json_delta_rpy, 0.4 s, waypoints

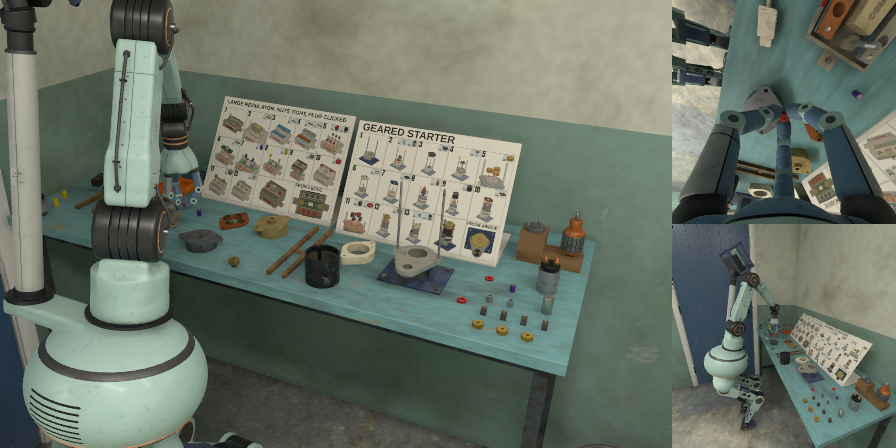R 324 170 99, 0 -2 -100, 100 -6 0, 8, tips 0 -12 145, 10 6 147, -11 6 146. Base. Camera -873 -811 783, 81 38 -44, 43 -90 1

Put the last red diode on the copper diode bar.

{"arm": {"position": {"x": 8.1, "y": 107.2, "z": -21.4}, "rotation": {"roll": 0.6, "pitch": 0.0, "yaw": 0.0}, "grip": 0.00, "thumb": {"thumb_x": 0.0, "thumb_y": 6.6, "thumb_z": -3.4}, "index": {"index_x": -9.0, "index_y": -5.1, "index_z": -4.9}, "middle": {"middle_x": 8.5, "middle_y": -4.6, "middle_z": -5.1}}}
